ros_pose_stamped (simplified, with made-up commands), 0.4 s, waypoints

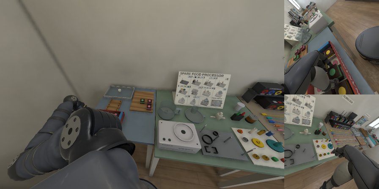R 542 -155 352, 0 0 -100, 100 0 0, 96, tips 15 -12 123, 21 106 124, 4 106 125, -13 107 122, -28 104 102. L 54 558 61, 0 0 -100, -73 69 0, 22, tips 14 -21 124, 15 -72 126, 7 -44 68, -10 -41 61, -22 -40 55. Base. Head 54 41. Camera 99 68 660, 44 61 -66, 81 -59 0
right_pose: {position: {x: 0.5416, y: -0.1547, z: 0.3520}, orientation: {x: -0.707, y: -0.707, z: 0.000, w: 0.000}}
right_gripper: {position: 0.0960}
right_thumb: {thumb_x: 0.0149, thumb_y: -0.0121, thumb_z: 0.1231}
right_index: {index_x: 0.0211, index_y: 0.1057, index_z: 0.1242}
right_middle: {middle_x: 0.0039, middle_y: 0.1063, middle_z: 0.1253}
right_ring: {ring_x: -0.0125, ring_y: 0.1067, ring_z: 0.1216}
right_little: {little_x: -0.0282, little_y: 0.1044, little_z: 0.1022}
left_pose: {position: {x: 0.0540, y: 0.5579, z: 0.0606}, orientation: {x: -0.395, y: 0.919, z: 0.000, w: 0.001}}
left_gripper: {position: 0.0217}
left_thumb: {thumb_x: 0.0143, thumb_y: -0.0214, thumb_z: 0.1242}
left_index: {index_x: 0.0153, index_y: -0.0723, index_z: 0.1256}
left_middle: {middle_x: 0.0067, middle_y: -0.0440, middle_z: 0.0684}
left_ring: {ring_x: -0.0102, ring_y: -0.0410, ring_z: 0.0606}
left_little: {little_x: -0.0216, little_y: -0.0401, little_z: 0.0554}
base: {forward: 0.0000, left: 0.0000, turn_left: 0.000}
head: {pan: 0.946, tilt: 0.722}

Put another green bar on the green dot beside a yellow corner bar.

right_pose: {position: {x: 0.5416, y: -0.1546, z: 0.3520}, orientation: {x: -0.707, y: -0.707, z: 0.000, w: 0.000}}
right_thumb: {thumb_x: 0.0149, thumb_y: -0.0120, thumb_z: 0.1231}
left_pose: {position: {x: 0.0534, y: 0.5584, z: 0.0565}, orientation: {x: -0.395, y: 0.919, z: 0.001, w: 0.001}}
left_gripper: {position: 0.0191}
left_thumb: {thumb_x: 0.0143, thumb_y: -0.0224, thumb_z: 0.1242}
left_index: {index_x: 0.0153, index_y: -0.0713, index_z: 0.1256}
left_middle: {middle_x: 0.0067, middle_y: -0.0440, middle_z: 0.0683}
left_ring: {ring_x: -0.0103, ring_y: -0.0411, ring_z: 0.0602}
left_little: {little_x: -0.0212, little_y: -0.0401, little_z: 0.0554}
head: {pan: 0.945, tilt: 0.722}
